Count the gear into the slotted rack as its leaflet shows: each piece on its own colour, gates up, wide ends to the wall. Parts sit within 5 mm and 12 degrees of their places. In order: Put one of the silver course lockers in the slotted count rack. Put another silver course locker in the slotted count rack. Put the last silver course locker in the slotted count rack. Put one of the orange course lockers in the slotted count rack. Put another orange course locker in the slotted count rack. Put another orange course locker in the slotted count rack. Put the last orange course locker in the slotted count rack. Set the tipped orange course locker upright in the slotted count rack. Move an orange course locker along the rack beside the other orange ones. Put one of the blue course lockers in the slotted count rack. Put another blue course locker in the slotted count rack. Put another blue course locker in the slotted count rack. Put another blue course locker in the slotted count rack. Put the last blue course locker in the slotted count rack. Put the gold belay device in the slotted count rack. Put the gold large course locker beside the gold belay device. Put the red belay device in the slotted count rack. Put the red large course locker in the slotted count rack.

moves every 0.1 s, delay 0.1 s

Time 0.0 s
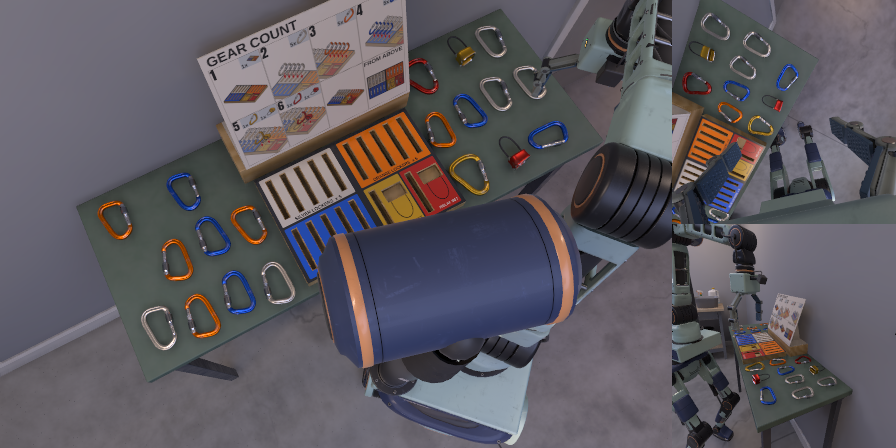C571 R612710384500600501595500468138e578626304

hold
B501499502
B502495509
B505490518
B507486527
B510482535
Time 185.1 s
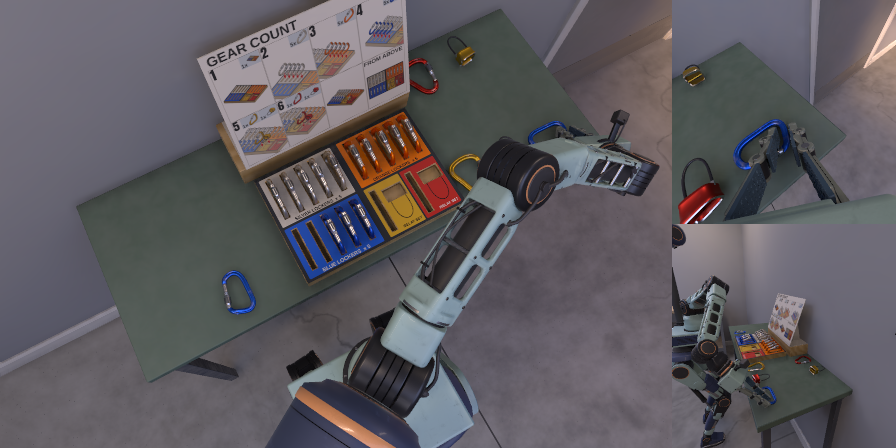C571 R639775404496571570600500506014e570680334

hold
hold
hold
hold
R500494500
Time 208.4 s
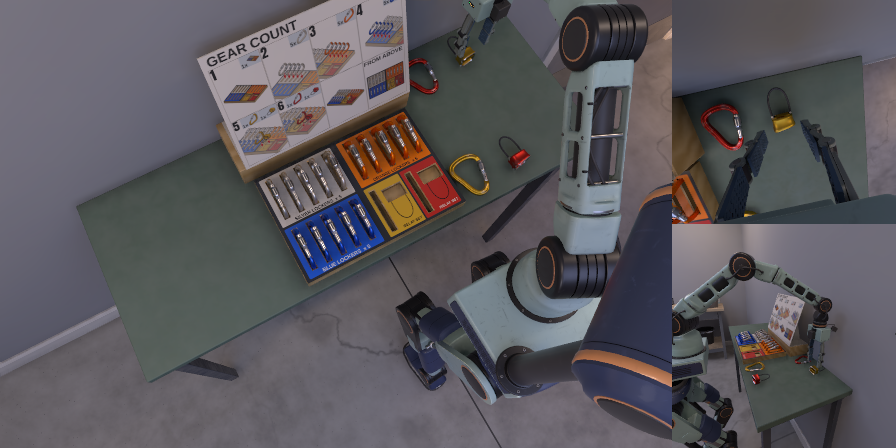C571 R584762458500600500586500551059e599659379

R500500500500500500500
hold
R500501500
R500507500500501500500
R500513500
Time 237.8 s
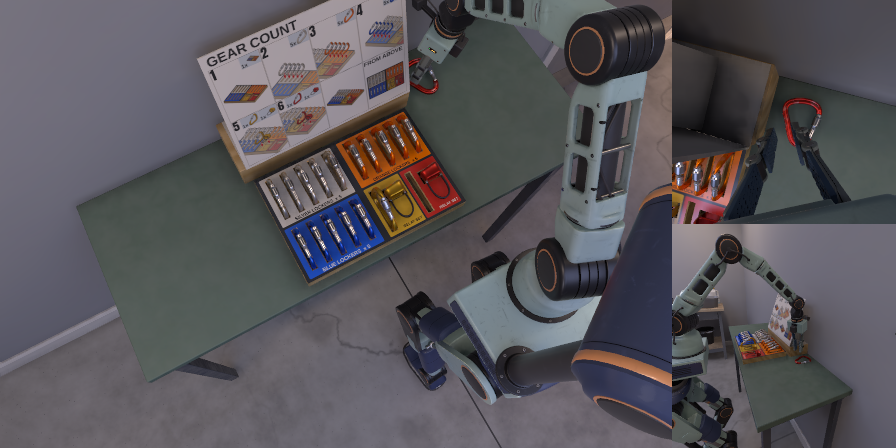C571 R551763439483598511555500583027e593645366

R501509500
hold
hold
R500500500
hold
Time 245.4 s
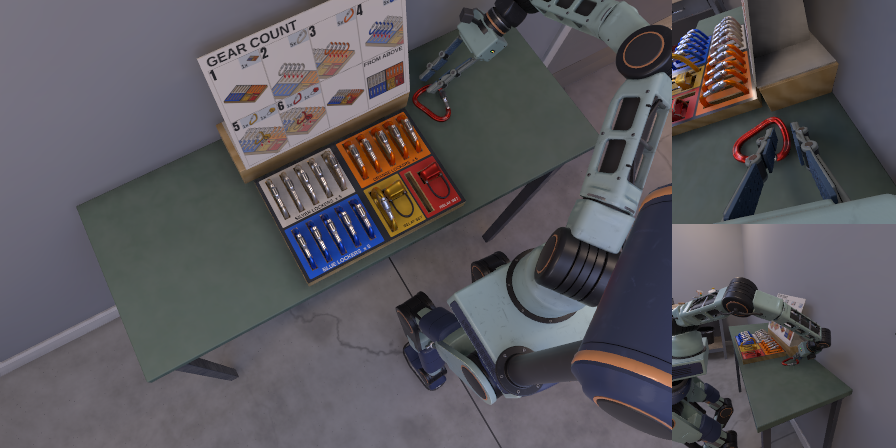C571 R560774439436571471459500591026e633684387

R500504500
hold
hold
R500499500500500500473
hold
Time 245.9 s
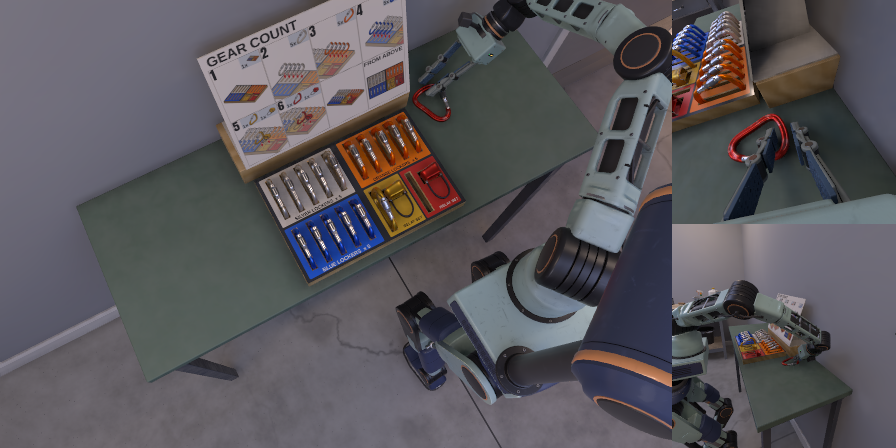C571 R560776439436571471459500591026e633685387

R500500500
hold
hold
hold
hold
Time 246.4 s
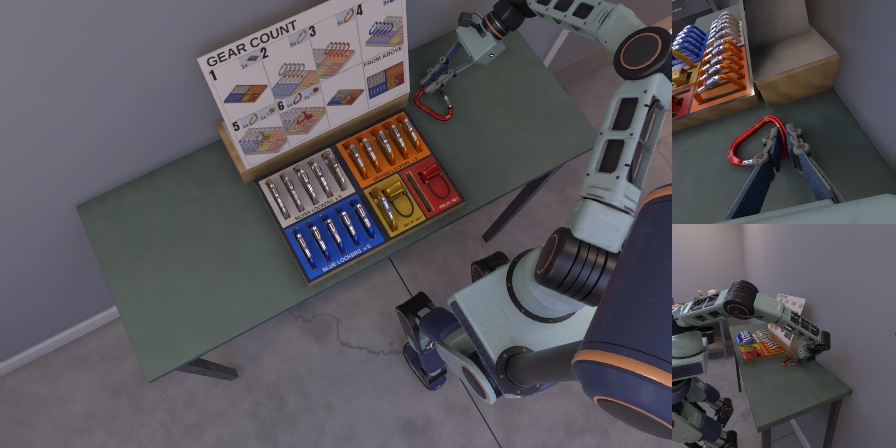C571 R560776439436571471459500591010e633685387

hold
R501494497
R503487494
R506475487501500499500
R507465481501500498500
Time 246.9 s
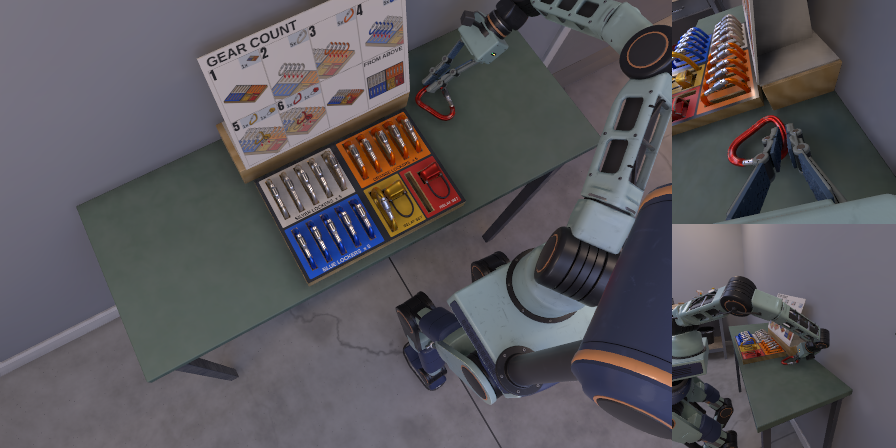C571 R561772437436571472460500591010e634682386

R506456471504501494500
R503453463507501490500
R499460459510502485500
R494468457513503481500
R489479458514503478500
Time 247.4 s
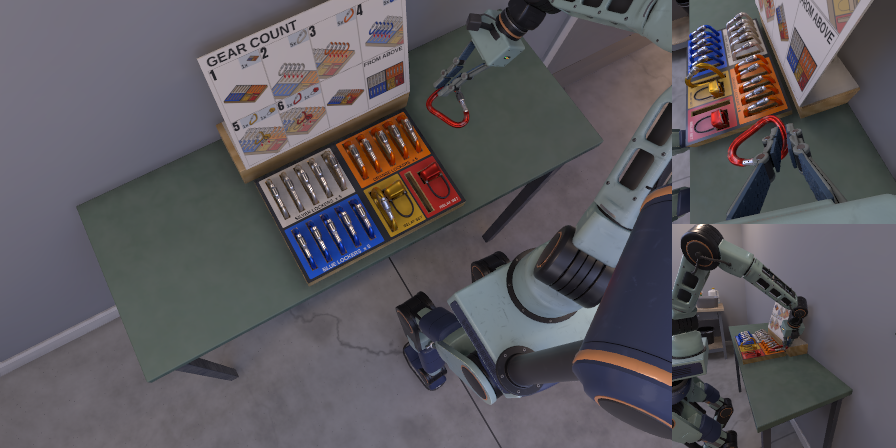C571 R562750419450585486463494593010e633650364

R486486460515503477500
R484492462516504476500
R484495464517504476500
R484498466516504477500
R484499469515504478500
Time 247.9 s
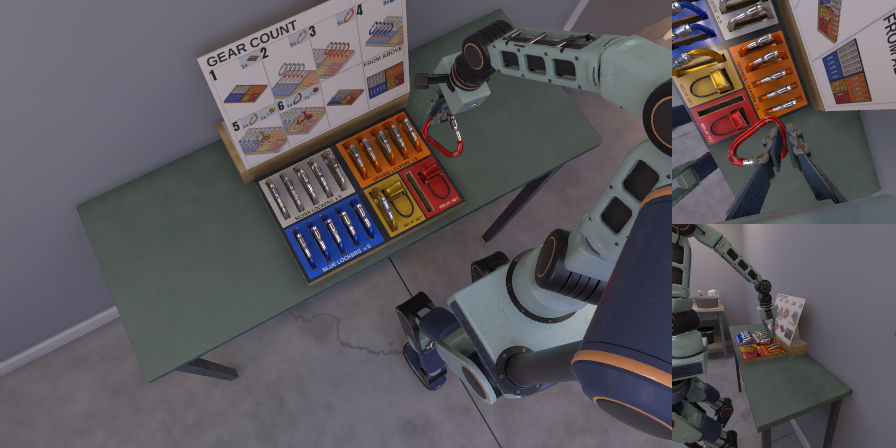C571 R554745397491598518464480591010e603625330

R484502470515504478500
R483503470516504478500
R482505470517504479500e465515538
R481508470517504479500
R483513474515504481500
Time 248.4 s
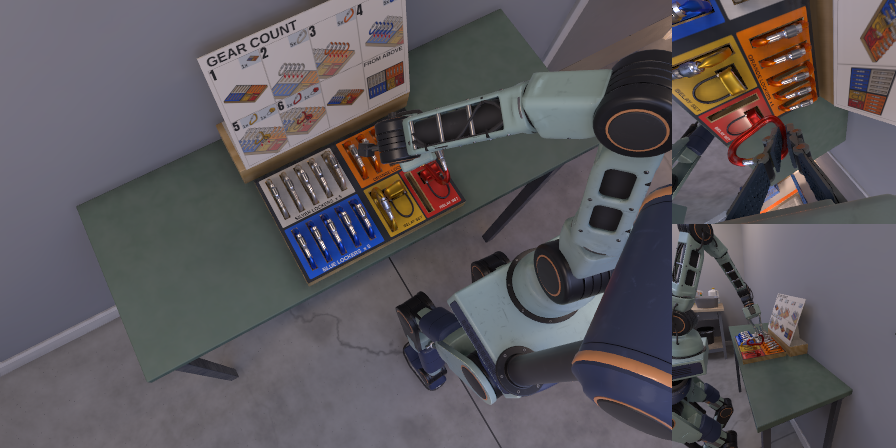C571 R545746380532583545460469586010e588627333

R488518480511503486500
R494518487506502492500
R498514494502501497500
R500509498
hold
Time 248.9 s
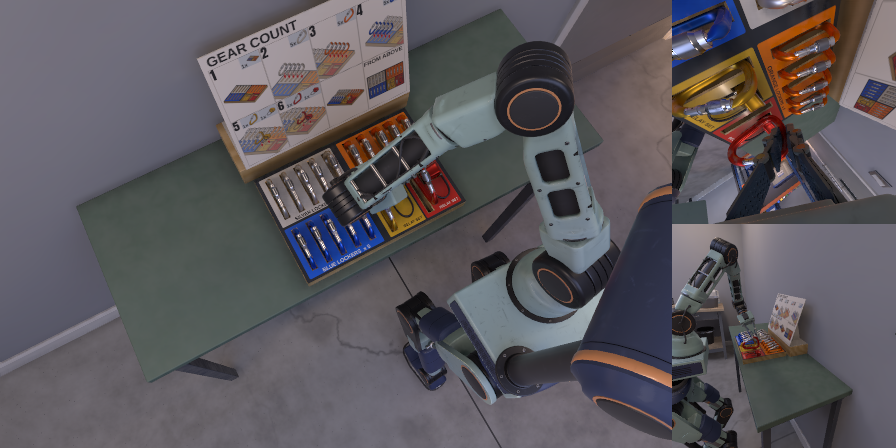C571 R540754373549568554457464583010e564641346

hold
hold
R499504500
R498509501501500500500
R498512501
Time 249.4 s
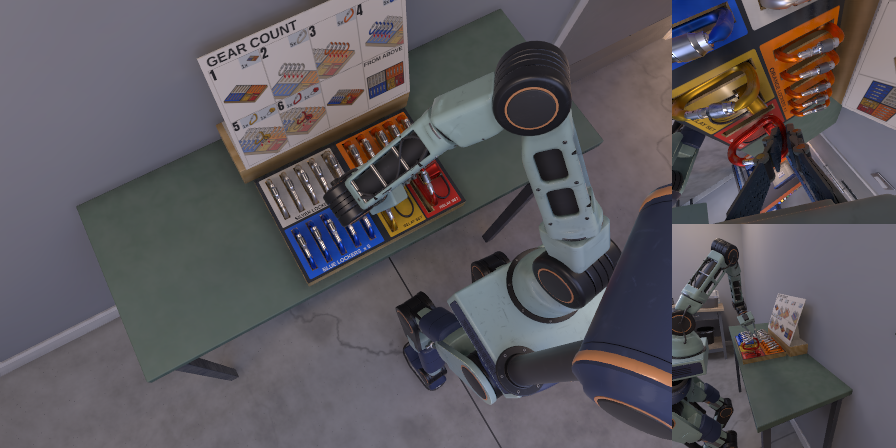C571 R540756373548569554458464583010e563642347

R499512499500500501500
R500511499
R501511499
R500510500
R500508500
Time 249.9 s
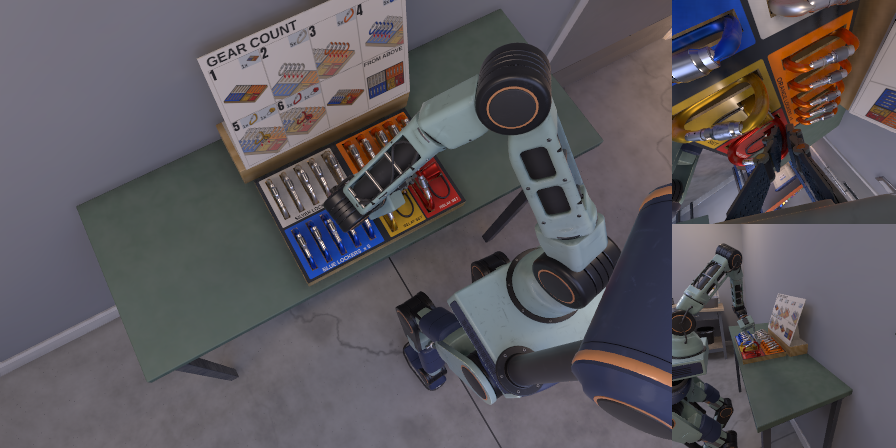C571 R540763373548569555458463583010e559646349

R500504499
hold
R500500499
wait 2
R501500499
R501501499
hold
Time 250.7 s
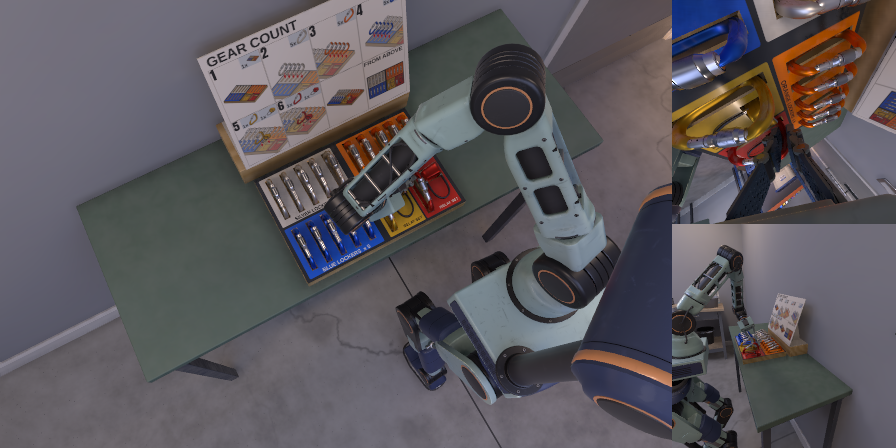C571 R540764372548569555458463583010e558647350

hold
R500500500
hold
hold
hold
R500500500500500500511
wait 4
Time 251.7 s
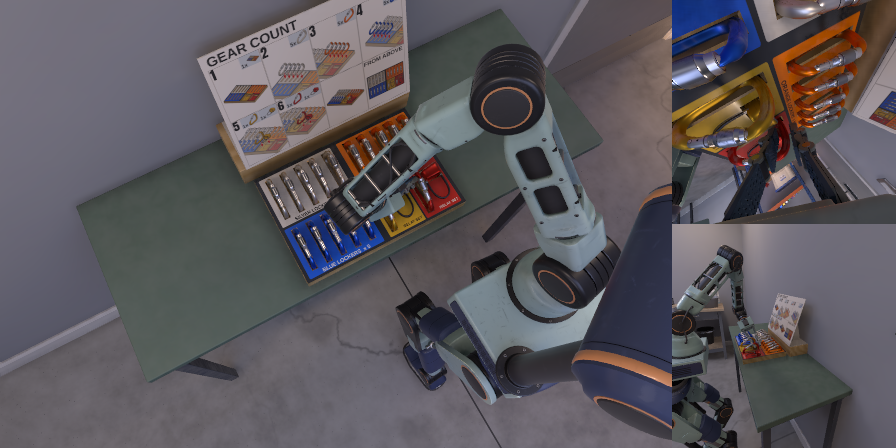C571 R540764372548569555458463583021e558647350

hold
R496496497
R492492495500500500539
R488486493
R487480493
R494473497500503501500
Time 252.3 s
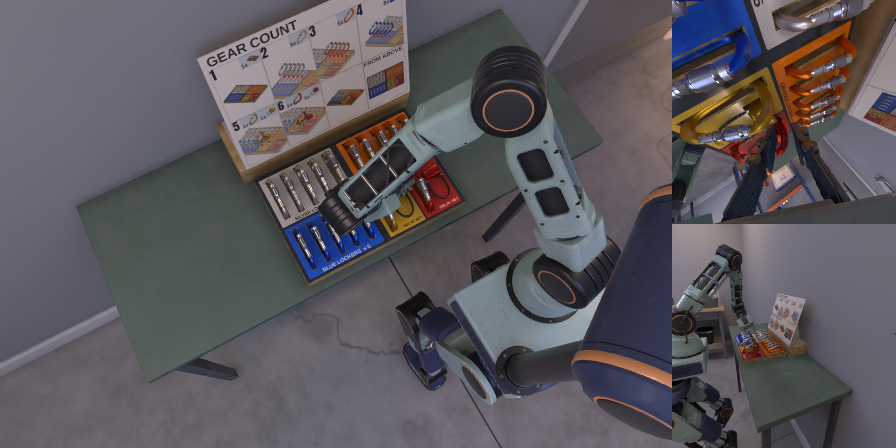C571 R537761370548569555458463583032e558646348

R506469502499507504500
R519470509498514510500
R531473514498522514500
R540478519497529518500
R544483520497532520500
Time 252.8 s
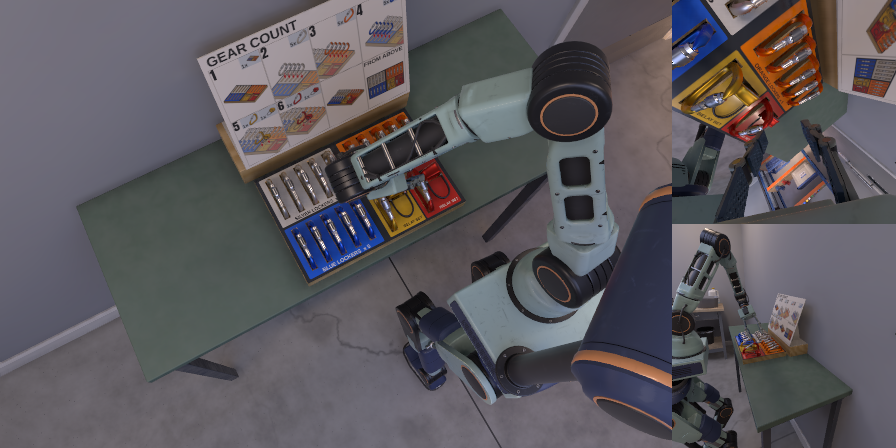C571 R543745373548577543481461590060e575634340

R545487521497533521500
R543491520496533521500
R543493521497533521500
R542494520497532520500
R539495518497529519500
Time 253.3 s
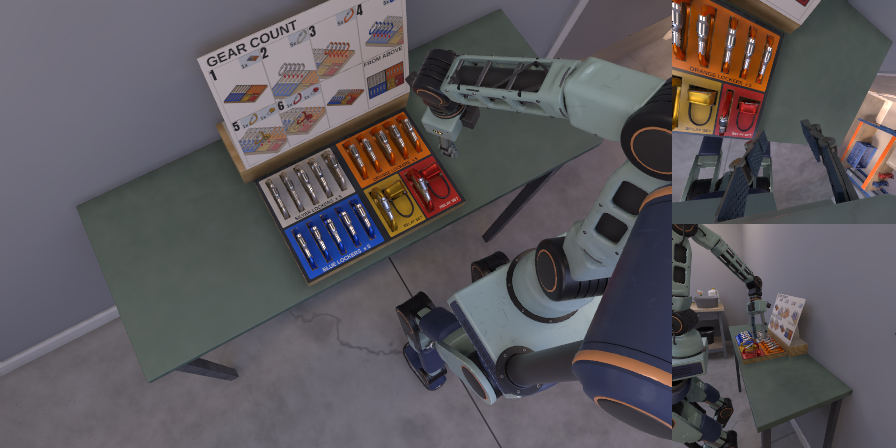C571 R567739384529595512551474582060e596624322

R533497516498525516500
R527500513498520512500
R520502510499515509500
R513504506499510506500
R506505502500505503500
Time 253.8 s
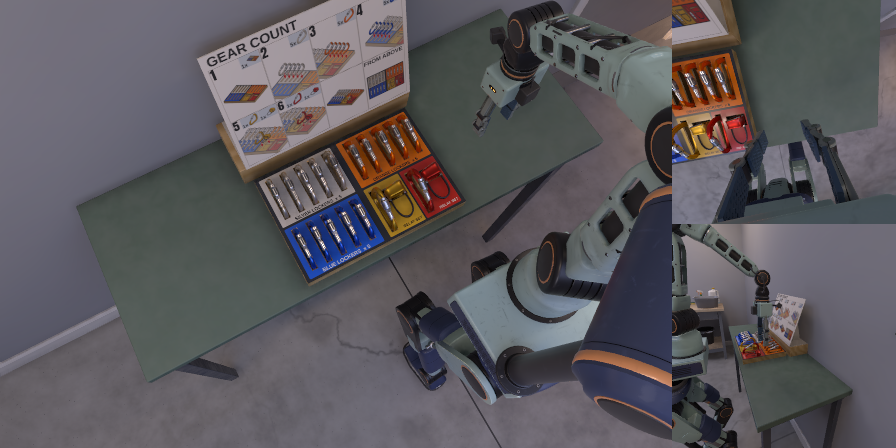C571 R584738392503600500585497552060e601623319

R502504501
hold
R500500500
hold
hold
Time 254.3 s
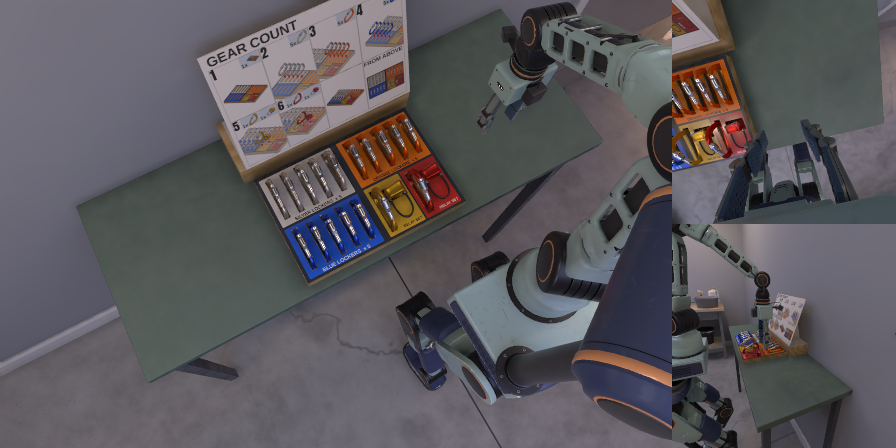C571 R585739393500600500588500548060e601623320

hold
hold
hold
hold
hold
